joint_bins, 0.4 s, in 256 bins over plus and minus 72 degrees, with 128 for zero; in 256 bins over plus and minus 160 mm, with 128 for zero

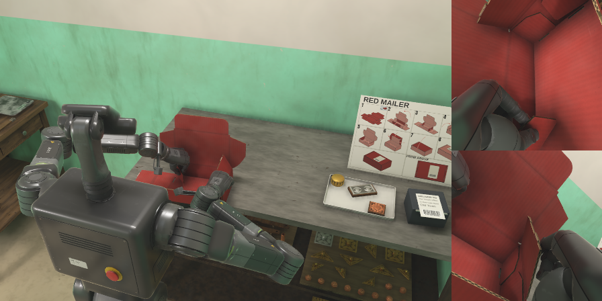R joints 34 39 -60 128 -14 -79 69, 463 -125 927, 51 0 -86, 86 1 51, 50, tips 15 2 124, 13 91 125, 6 44 74, -10 40 66, -21 39 60. L joints 80 34 -96 95 54 -44 12, 544 73 889, 27 16 -95, -53 85 -1, 0, tips 17 -40 124, 17 -51 125, 6 -45 62, -10 -43 56, -22 -42 50. Torso joints 316. Base. Camera -594 -537 1944, 75 28 -60, 33 -94 -3

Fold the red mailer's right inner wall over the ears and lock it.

142 132 128 122 168 135 110 125 128 129 128 129 127 128 128 128 128 128 128 128 128 128 128 130 129 129 129 130 126 127 0 128 128 128 128 128 128 128 128 128 128 128 128 128 128 128 128 128 128 128
